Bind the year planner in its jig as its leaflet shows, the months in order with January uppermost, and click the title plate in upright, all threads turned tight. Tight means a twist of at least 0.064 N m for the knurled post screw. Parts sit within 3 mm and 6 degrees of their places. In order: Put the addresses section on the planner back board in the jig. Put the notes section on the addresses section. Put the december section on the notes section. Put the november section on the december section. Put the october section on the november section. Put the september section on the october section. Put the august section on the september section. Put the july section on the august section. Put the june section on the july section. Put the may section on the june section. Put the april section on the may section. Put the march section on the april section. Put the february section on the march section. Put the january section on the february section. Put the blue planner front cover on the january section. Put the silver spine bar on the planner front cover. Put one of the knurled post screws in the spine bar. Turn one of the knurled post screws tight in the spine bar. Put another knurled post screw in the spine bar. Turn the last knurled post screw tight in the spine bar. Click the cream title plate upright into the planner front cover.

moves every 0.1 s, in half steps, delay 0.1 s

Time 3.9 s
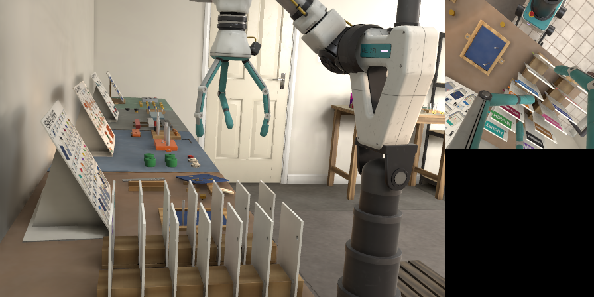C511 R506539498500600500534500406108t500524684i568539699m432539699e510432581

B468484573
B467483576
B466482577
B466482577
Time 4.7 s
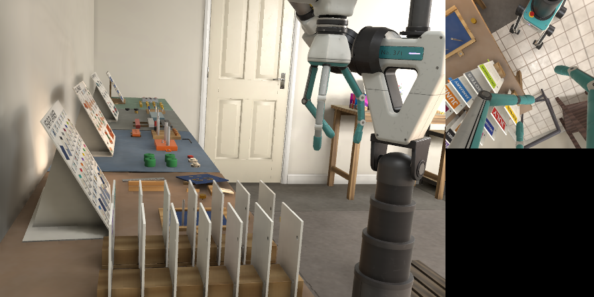C511 R555539486500600500572500430108t500524684i568539699m432539699e522432562

B478489549
B482492539
B487494529
B492496518
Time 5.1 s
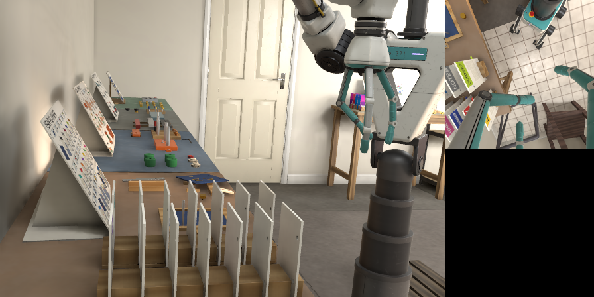C511 R572539487500600500581500442108t500524684i568539699m432539699e528432556

hold
hold
hold
R504498501
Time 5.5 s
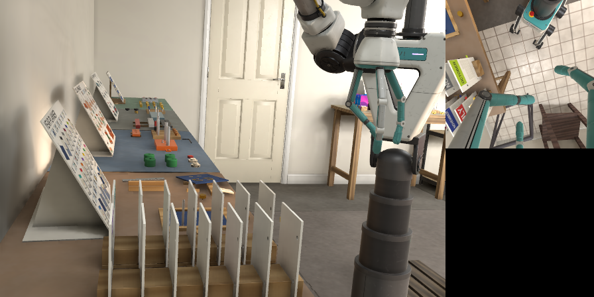C511 R576539487500600500583500445108t500524684i568539699m432539699e529432555

hold
hold
hold
R502498499
R496500493499496502500
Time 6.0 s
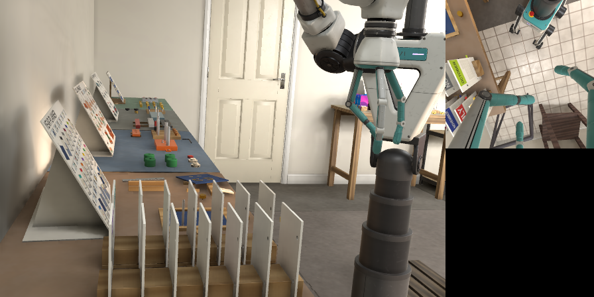C511 R576539487500600500583500445108t500524684i568539699m432539699e529432555

R483504480496488507500e491514492
R465510462491480513500e489524485
R447512443489472520500e485536477
R430516427487466525500e481546472
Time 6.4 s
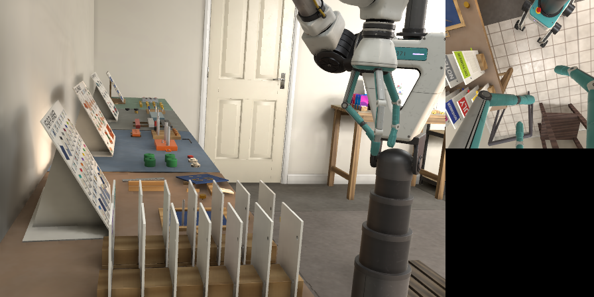C511 R571540483496600497587502451108t500524684i568539699m432539699e528434554

R414516411485460532500e480554469
R395516398485456540500e479562465
R379514386485456546500e480568462
R364510383487458552500e480574462
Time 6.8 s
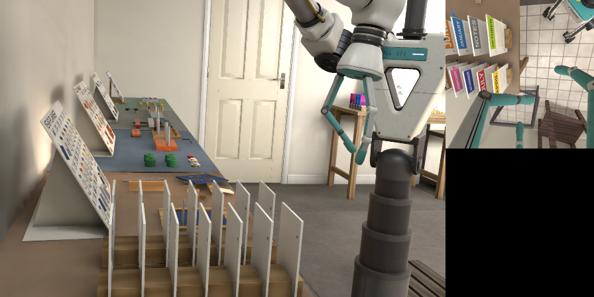C511 R555543467480597487595516472108t500524684i568539699m432539699e525442549

R351508383488460556500e480582462
R339504391492466561500e481584466
R330500402497472564500e484588467
R326498417503478564500e486590469
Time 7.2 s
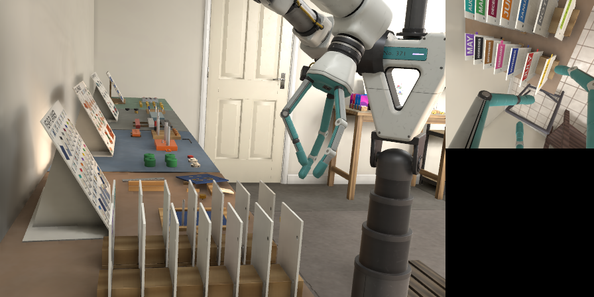C511 R528544447456586475590543491108t500524684i568539699m432539699e522455543

R329496435507484563500e488586474
R336496456510490560500e489586476
R346496474513496557500e492582480
R363498490515500550500e493574483
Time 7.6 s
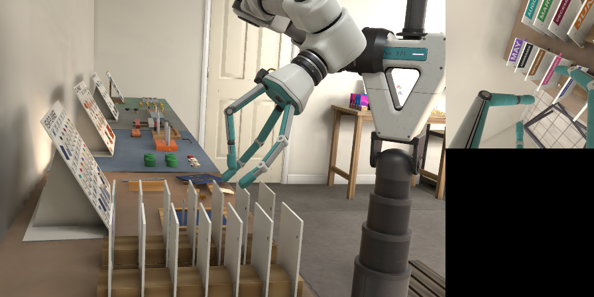C511 R498543436432568473571571501108t500524684i568539699m432539699e520469538

R383498500517502543500e496564489
R406498508515504535500e499554490
R430498511513504528500e501540491
R455498510508504519500e501526496
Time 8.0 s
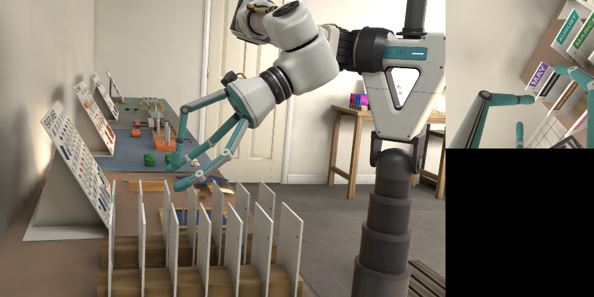C511 R477542437418553480553584508108t500524684i568539699m432539699e519480536

Re503516495
hold
R501498502
hold
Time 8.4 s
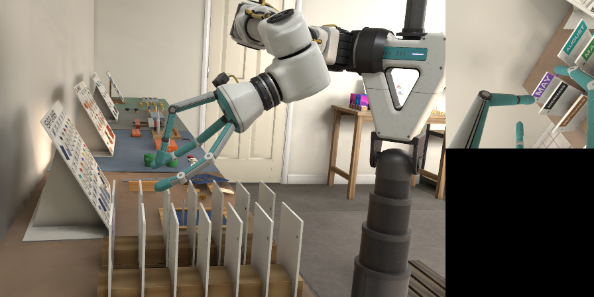C511 R472541438414549483548587509108t500524684i568539699m432539699e519483536

hold
hold
R506538500501498502500
R507574502
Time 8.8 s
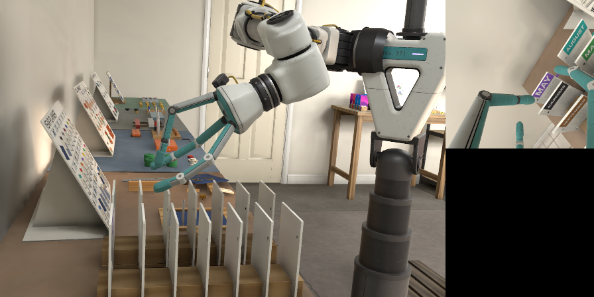C511 R472542438414549483548587509108t500524684i568539699m432539699e519483536

R507574502
R504542501
hold
hold
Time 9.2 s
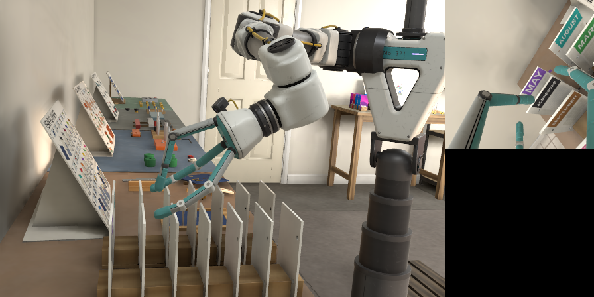C511 R472552438414548482547588510108t500524684i568539699m432539699e519488535

hold
hold
R500524500
R496552499
R493576498
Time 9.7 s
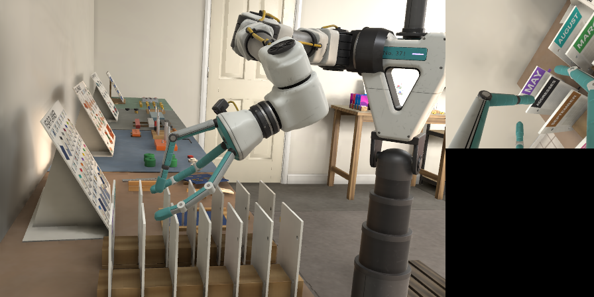C511 R472553438414548482547588510108t500524684i568539699m432539699e519489534

R491578497
R484566496
R478544496
R480524498
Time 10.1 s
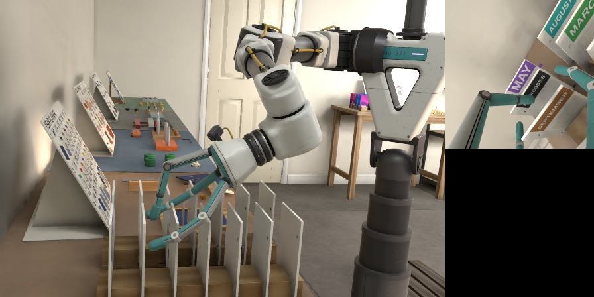C511 R470566437414548483547588510108t500524684i568539699m432539699e522497533

hold
hold
hold
hold
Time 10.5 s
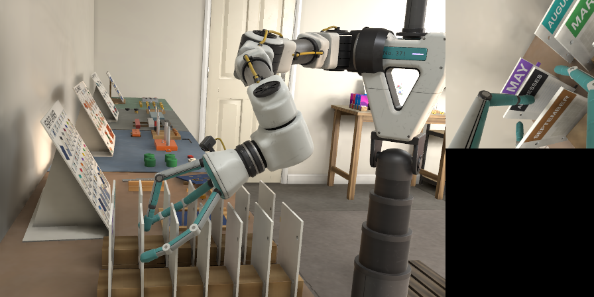C511 R468569436414548482547588510108t500524684i568539699m432539699e522499532

hold
Ri489494502m511494502
hold
Ri489494502m511494502
Ri489494501m511494501
Ri489494501m511494501
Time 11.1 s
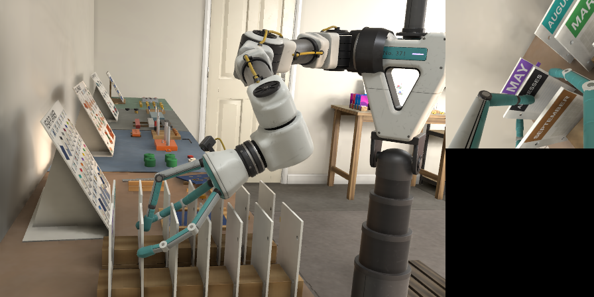C511 R468569436414548482547588510093t500524684i558534701m442534701e522499532

hold
Ri491497501m509497501
hold
Rm509498500
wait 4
R504494501
hold
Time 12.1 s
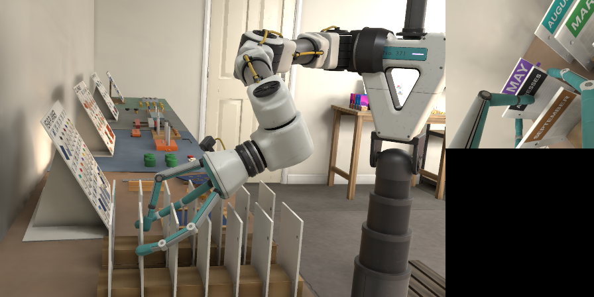C511 R468569436414548482547588510089t500524684i557531702m444531702e522499532

hold
hold
hold
R502468501
R502436501
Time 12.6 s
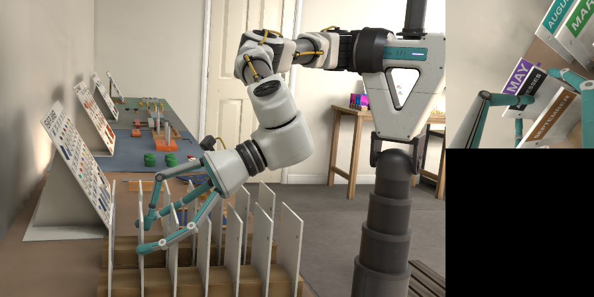C511 R468569436414548482547588510089t500524684i557531702m444530702e522499532

R502394501
R502368501
R502348501
R503342503499500498500
